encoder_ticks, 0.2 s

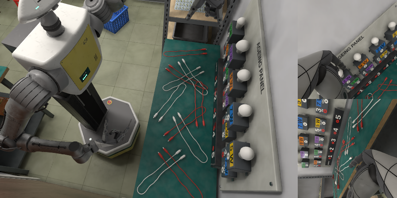R joints -37 30 -5 134 102 -44 41, 294 -151 928, 3 97 22, 86 8 -50, 74, tips 9 -10 133, 17 112 134, 7 47 80, -10 43 71. L joints 99 72 -52 121 89 -97 72, 570 201 1391, 0 0 -100, -100 0 0, 74, tips 9 10 133, 16 -112 134, 6 -47 80, -11 -44 72. Torso joints 795. Base. Camera 584 -377 1868, -18 41 -90, 94 35 -2
1623,2390,1986,3570,3214,1553,2518,74,9,-10,133,17,112,134,7,47,80,-10,43,71,3172,2863,1451,3429,3057,940,2868,74,9,10,133,16,-112,134,6,-47,80,-11,-44,72,795,0,0,2048

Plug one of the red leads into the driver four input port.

1622,2390,1986,3570,3214,1553,2517,74,9,-10,133,17,112,134,7,47,80,-10,43,72,3172,2863,1451,3430,3057,940,2869,74,9,10,133,17,-113,135,7,-47,80,-11,-44,72,795,-6,-20,1973
